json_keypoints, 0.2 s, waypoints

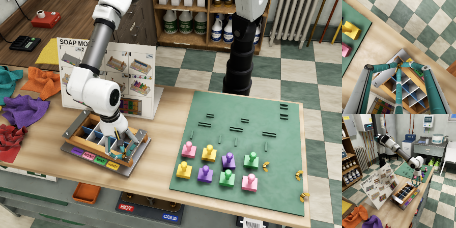R 99 -846 92, 0 0 -100, -79 -61 0, 10, tips 0 -12 200, 10 6 201, -9 5 200. Base. Camera 622 -1063 914, -49 42 -76, 70 71 -6
{"arm": {"points": [98.2, -845.8, 211.5, 110.4, -836.8, 91.6, 86.7, -854.9, 91.5], "thumb": [0.0, -12.1, 199.9], "index": [9.9, 6.1, 200.6], "middle": [-8.9, 4.8, 200.1]}, "base": [0.0, 0.0, 0.000]}

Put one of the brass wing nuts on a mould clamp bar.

{"arm": {"points": [98.1, -845.0, 204.2, 106.4, -839.0, 84.3, 90.5, -851.1, 84.2], "thumb": [0.0, -0.1, 196.2], "index": [-0.5, -2.7, 196.1], "middle": [0.9, -2.3, 196.0]}, "base": [-0.1, 0.0, 0.000]}
